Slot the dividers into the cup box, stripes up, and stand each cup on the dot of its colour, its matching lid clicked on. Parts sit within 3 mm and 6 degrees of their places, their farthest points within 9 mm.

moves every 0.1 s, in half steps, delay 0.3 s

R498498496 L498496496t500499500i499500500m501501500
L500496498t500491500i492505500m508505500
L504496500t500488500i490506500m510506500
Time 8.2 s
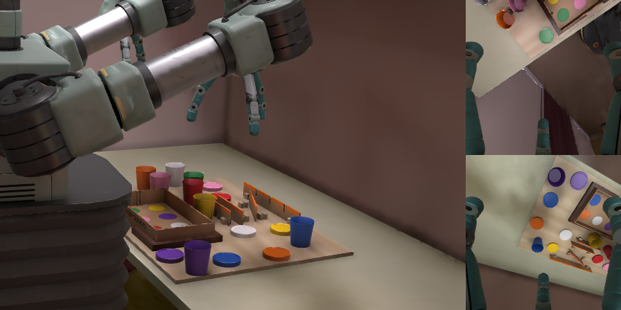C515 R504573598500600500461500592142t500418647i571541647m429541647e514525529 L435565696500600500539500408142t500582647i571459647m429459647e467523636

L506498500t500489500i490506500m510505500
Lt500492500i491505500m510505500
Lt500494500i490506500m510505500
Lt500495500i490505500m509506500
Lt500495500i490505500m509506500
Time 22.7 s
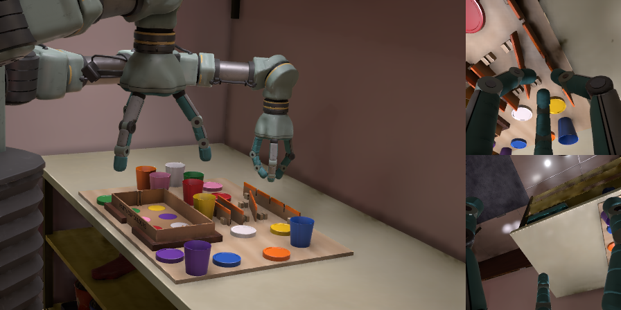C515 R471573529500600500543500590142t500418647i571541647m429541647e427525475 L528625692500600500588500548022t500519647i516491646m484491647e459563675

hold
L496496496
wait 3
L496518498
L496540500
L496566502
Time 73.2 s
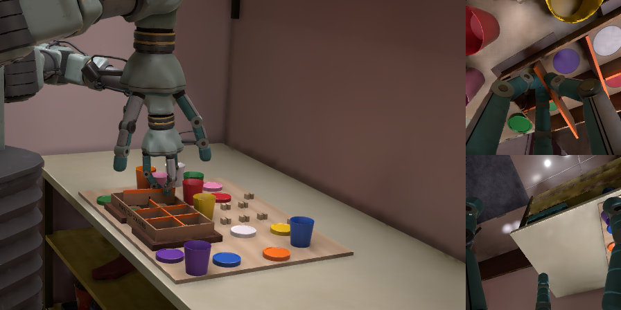C515 R471573529500600500543500590142t500418647i571541647m429541647e427525476 L466634679508600505549501413000t500509646i506496646m495496645e395568700

Lt500499500i499500500m501500500
Lt500501500i501499500m499499500
Lt500503499i502499499m498499499
Lt500503499i502499499m497499499
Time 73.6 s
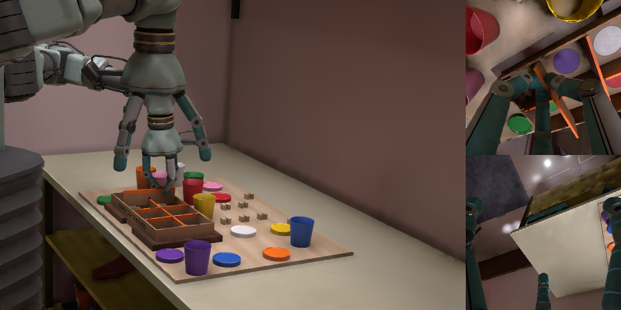C515 R471573529500600500543500590142t500418647i571541647m429541647e427525476 L466634679509600505549500413000t500509646i506496646m495496645e395568700

hold
hold
Li503499500m497499501
L498486500498500504500t500505500i507497500m493497501
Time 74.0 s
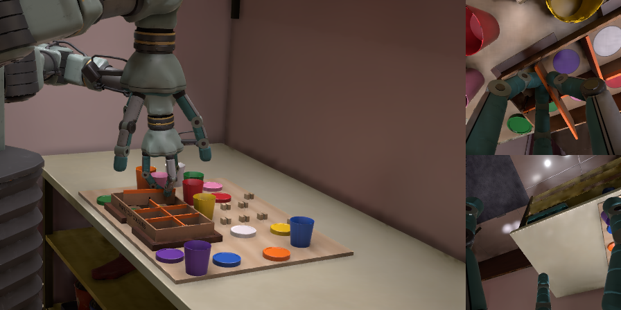C515 R471573529500600500543500590142t500418647i571541647m429541647e427525475 L466634679509600505549500413006t500513646i509494646m492494645e395568700

L498466502492502514500t500505501
L486454486489502518500m495498501e522484501
L461458461m497499501e504492500
L448476446
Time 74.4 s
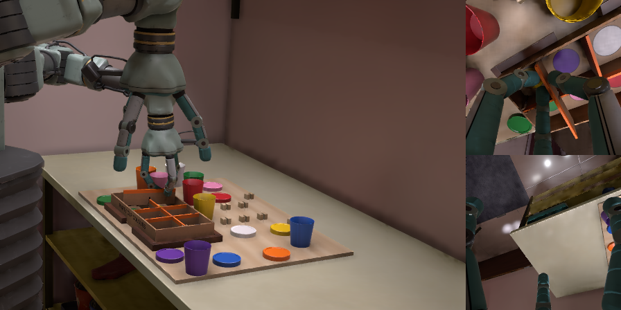C515 R471573529500600500543500590142t500418647i571541647m429541647e427525475 L466633679507600504549500413017t500517646i514492646m487491646e396567700

L454490454
L471504473500500502500
L488516488
L496526496
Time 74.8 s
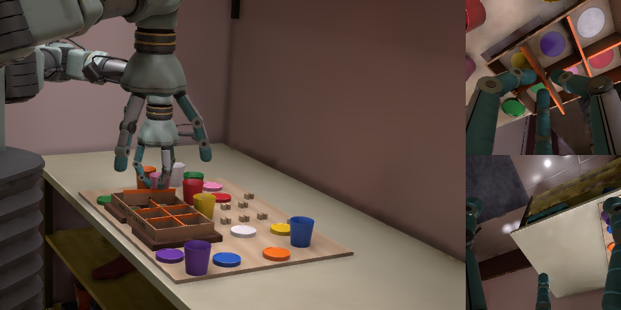C515 R471573529500600500543500590142t500418647i571541647m429541647e427525476 L460628672500600500548500412021t500519647i516491646m484491647e395566700

L498532500
L498532500i501500501
L496528500
L498520500i502499501
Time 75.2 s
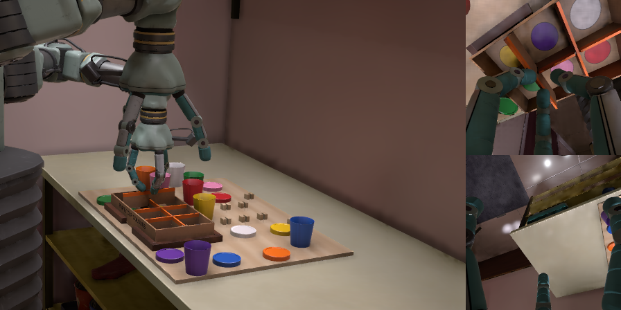C515 R471573529500600500543500590142t500418647i571541647m429541647e427525476 L459632671499600500548500412021t500519647i515491646m484491647e395566700

L498512500i502499501
hold
Lt500501500m499500500
hold
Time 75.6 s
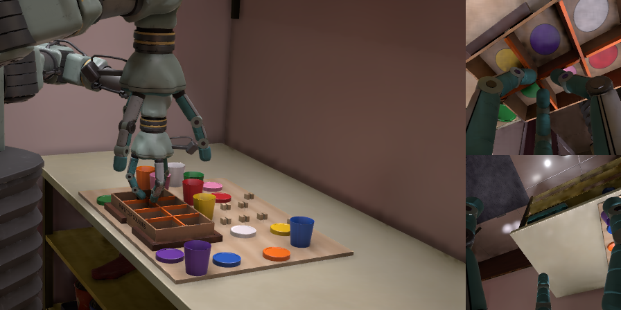C515 R471573529500600500543500590142t500418647i571541647m429541647e427525476 L459635671499600500548500412021t500518646i516491646m484491646e396567700

hold
L500482506t500506501i506497502m494497501e502502500
L507462518t500516500i515491501m485492500
L524448547500498500500t500525500i525486500m479488500
L541448579500494498500t500517500i516491499m485491500
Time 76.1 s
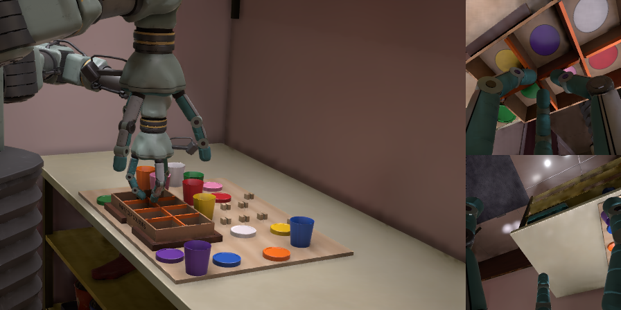C515 R471573529500600500543500590142t500418647i571541647m429541647e427525476 L459635671499600500548500412023t500520646i516490646m483490646e396567700

L558464610500492498500t500507500i507496499m493496500e532482499
L571480632500490498500e546490498
L577490643500492500500e562494496
L581496649502492500500e576492493
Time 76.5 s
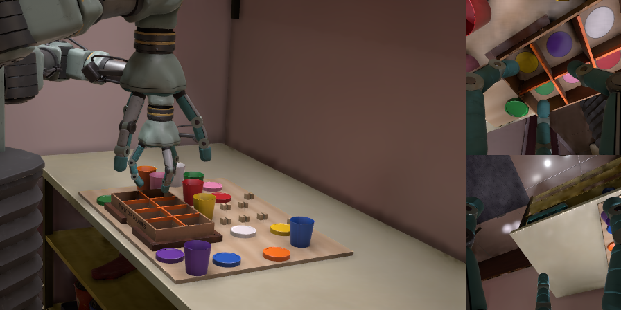C515 R471573529500600500543500590142t500418647i571541647m429541647e427525476 L464628682500600500550500413067t500541647i536479647m465480647e396564700

L581496649502492500500e590490489
L579496647502490498500i499500500e608490484
L571496634502490498500e613492478
L564494620502492498500e615494468
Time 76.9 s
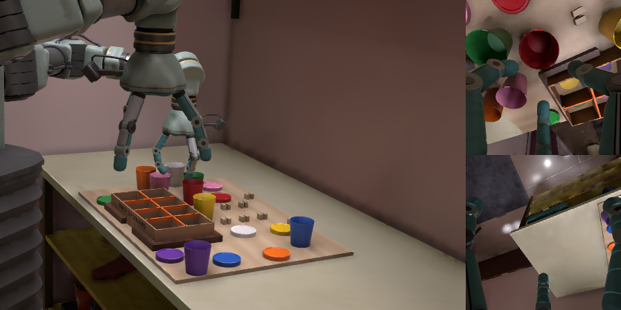C515 R472573530500600500543500590142t500418647i571541647m429541647e427525475 L477627705499600499554500416066t500541647i536479646m465480647e407563700

L554498602504494498500
L543506581
L530510559504496500500
L517508533
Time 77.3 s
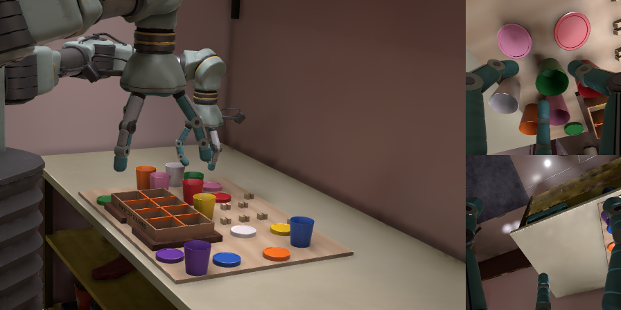C515 R471573529500600500543500590142t500418647i571541647m429541647e427525475 L488627725500600499558499419066t500541647i535479646m465480647e424562696

hold
hold
hold
hold
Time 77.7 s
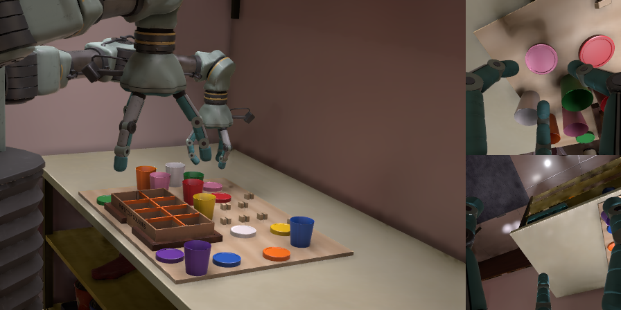C515 R472573529500600500543500590142t500418647i571541647m429541647e427525475 L493629733500600500560500420066t500541647i535479646m465480647e436562691

hold
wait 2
L496494494
hold
L494494494
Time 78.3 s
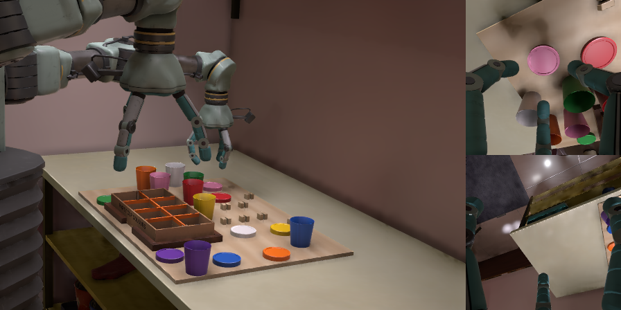C515 R471573529500600500543500590142t500418647i571541647m429541647e427525475 L493629733500600500560500420066t500541647i535479646m465480647e436562691

hold
hold
hold
L496510498
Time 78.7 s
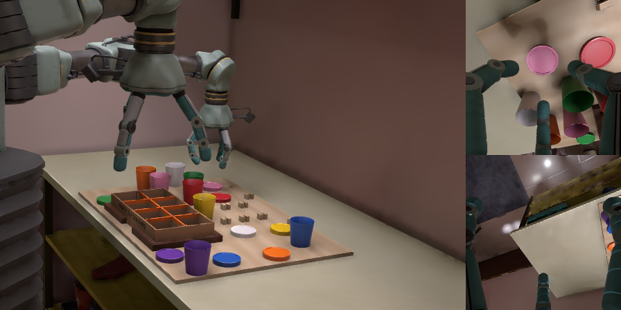C515 R471573529500600500543500590142t500418647i571541647m429541647e427525475 L493629733500600500559500420066t500541647i535479646m465480647e436562691

L496526498
L496550496
L498564496500500498500
L498568498
L498560500
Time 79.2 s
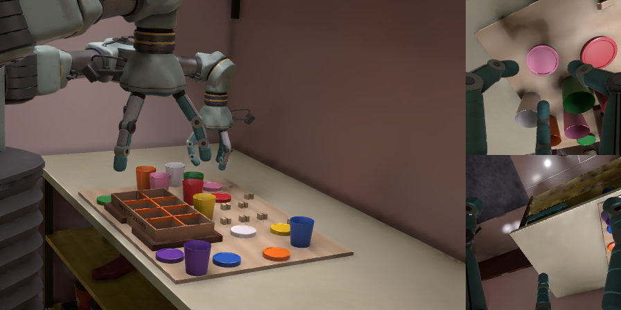C515 R471573529500600500543500590142t500418647i571541647m429541647e427525475 L493632733500600500559501420066t500541647i535479646m465480647e436562691

L498542498
L496526498t500496500i497502500m504502500
Lt500488500i490506500m510506500
Lt500493498i492505498m509505498
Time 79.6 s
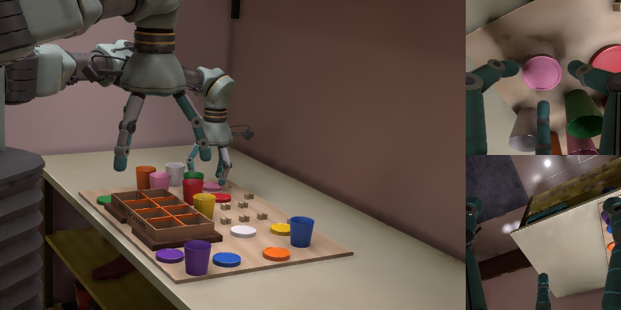C515 R471573529500600500543500590142t500418647i571541647m429541647e427525475 L493643733500600500559500420066t500541647i535479646m465480647e441565688

Lt500484495i479512493m522512493
Lt500476490i469518484m532518484
L498496496t500474489i467519482m534519482
Li467518482
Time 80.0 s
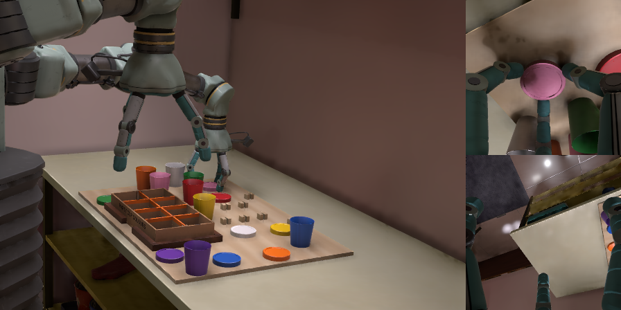C515 R471573529500600500543500590142t500418647i571541647m429541647e427525475 L493645733500600500560500420053t500534646i530483646m470483646e442566688

hold
Lt500476490m534519482
L496486496
L496468496
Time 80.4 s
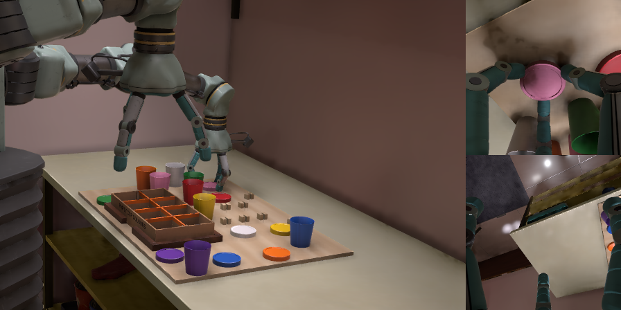C515 R471573529500600500543500590142t500418647i571541647m429541647e427525475 L493646733500600500560500420049t500531645i529484646m471484646e442566688

L494440494498500500500
L490410490
L477396485498500502500
L455406470500500508500
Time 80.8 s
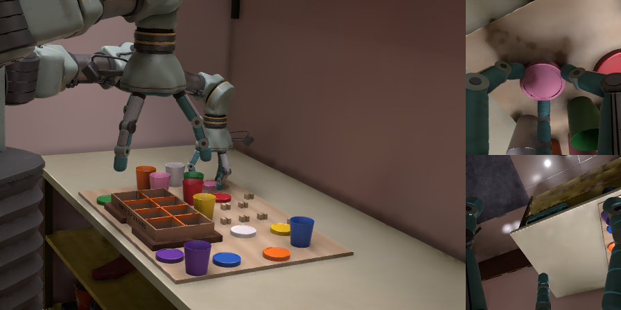C515 R472573529500600500543500590142t500418647i571541647m429541647e427525475 L493642733500600500559500419049t500531645i529484646m471484646e440564689

L428430454500500514500
L402460435501500520500
L383480422499500522500
L377492416497500524500
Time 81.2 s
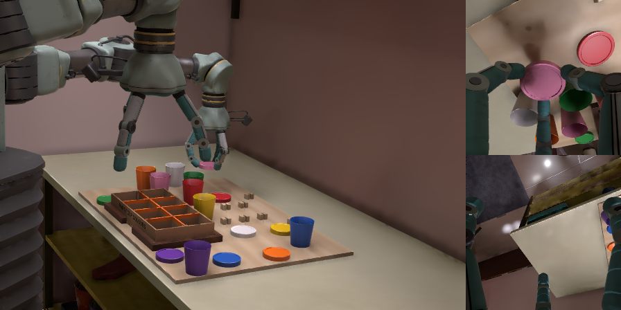C515 R471573529500600500543500590142t500418647i571541647m429541647e427525475 L488628729497600499559501419049t500531645i529484646m471484646e428561695

L385500420497500522500
L410508437497500518500i466517482
L438514456496500512500
L467512475
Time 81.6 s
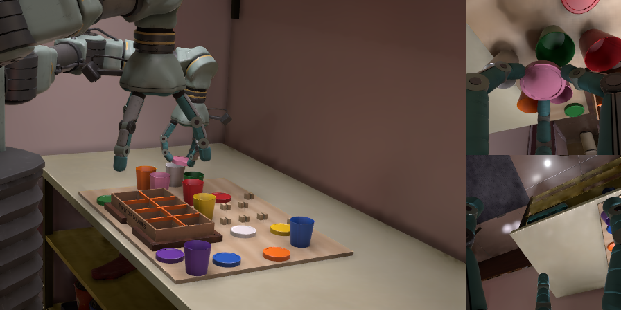C515 R471573529500600500543500590142t500418647i571541647m429541647e427525475 L470626717485599499559508419049t500531645i529484646m471484646e410559699

L484506489498500504500
hold
hold
Lm535517481
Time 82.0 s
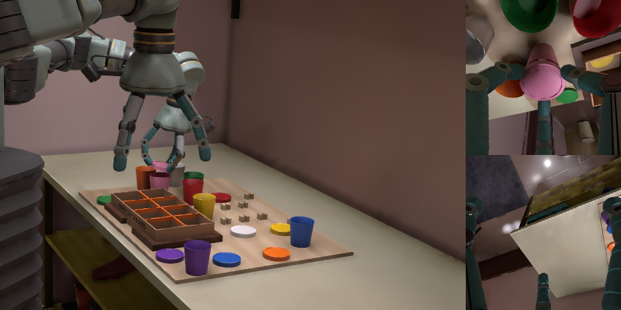C515 R471573529500600500543500590142t500418647i571541647m429541647e427525476 L462628712480598498558510419049t500531645i528483646m470484646e405558700

hold
hold
L498498500
L500498502
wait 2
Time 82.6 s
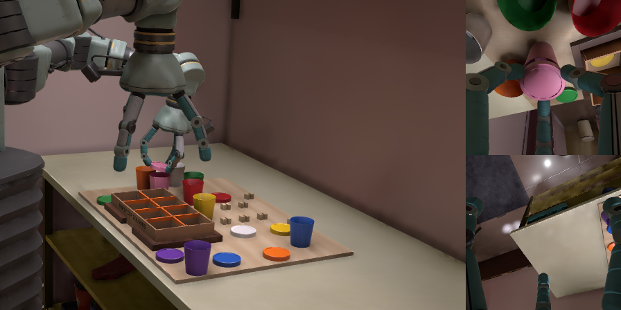C515 R471573529500600500543500590142t500418647i571541647m429541647e427525475 L462628712480598498558510419049t500531645i529483646m471484646e405558700

hold
L498504500
L498512500
L498516498
L498516498e506514500
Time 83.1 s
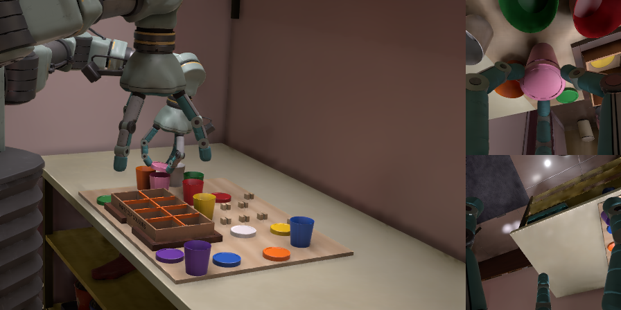C515 R471573529500600500543500590142t500418647i571541647m429541647e427525475 L462628712480598498558510419049t500531645i529483646m471484646e406558700

L494510498
L490506498
L488502498
L490502498502500496500
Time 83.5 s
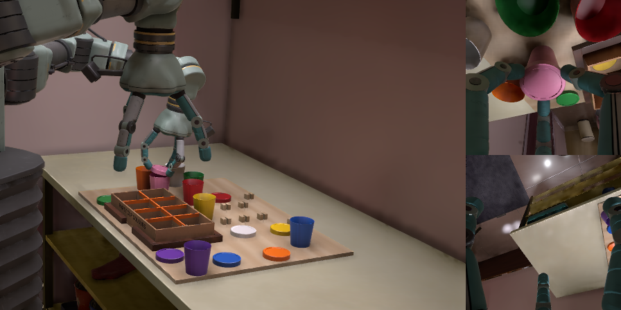C515 R471573529500600500543500590142t500418647i571541647m429541647e427525475 L462631712480598498558510419049t500531645i529483646m471484646e406559700

L492502498502500488500
L492502498501500480500
L492502498503500474500
L492502498503500472500
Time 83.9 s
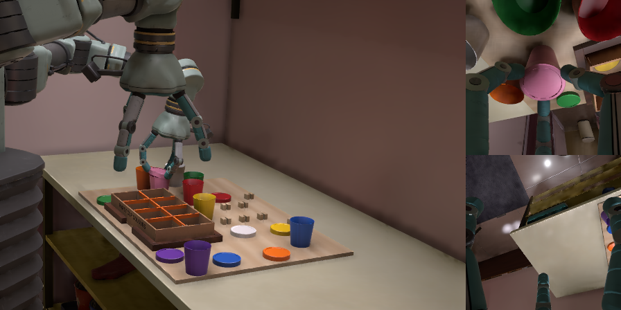C515 R471573529500600500543500590142t500418647i571541647m429541647e427525476 L461632712480598498558510419049t500531645i529483646m471484646e405560700

L494500498503500476500
L496500498501500482500
L500498498500500488500
hold
